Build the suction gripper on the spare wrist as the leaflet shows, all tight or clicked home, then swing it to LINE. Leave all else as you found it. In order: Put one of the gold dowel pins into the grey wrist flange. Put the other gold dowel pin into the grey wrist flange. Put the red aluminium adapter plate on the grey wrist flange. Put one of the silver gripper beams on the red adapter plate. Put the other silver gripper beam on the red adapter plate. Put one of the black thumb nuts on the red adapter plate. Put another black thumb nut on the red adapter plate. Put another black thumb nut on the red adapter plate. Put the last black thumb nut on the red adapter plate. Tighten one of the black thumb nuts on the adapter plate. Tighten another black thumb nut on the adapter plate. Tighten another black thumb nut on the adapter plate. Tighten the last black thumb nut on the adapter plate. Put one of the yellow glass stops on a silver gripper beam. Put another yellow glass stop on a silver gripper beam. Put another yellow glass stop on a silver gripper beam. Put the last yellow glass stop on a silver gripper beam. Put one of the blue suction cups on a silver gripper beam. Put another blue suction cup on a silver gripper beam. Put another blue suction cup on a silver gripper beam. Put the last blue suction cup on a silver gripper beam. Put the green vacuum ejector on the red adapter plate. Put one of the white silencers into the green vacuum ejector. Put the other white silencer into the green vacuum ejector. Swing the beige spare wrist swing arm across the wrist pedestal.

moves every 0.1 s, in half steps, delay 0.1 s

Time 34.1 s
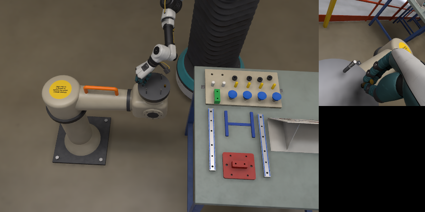C561 R496908507495600498412495453001t515538624i524551625m506557626r490543556l478542551e535850600

hold
hold
hold
Rt499509496
hold
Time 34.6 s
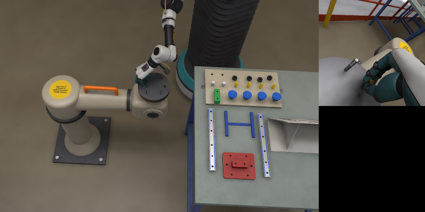C561 R496909507495600498412495453001t515538624i524551625m506557626r490543556l478542551e535851600

hold
R500494503
hold
hold
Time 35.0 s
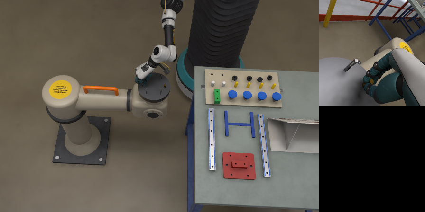C561 R496909507495600498412494453001t515538623i524551625m506557626r490543556l478542551e535850600

hold
R503502503
R503510503
R503514503
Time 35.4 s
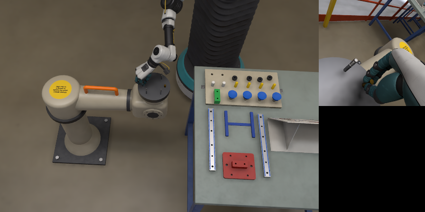C561 R496910507495600498412495453001t515538623i524551625m506557626r490543556l478542551e535851600

R501512502
R501506502
hold
R503496503
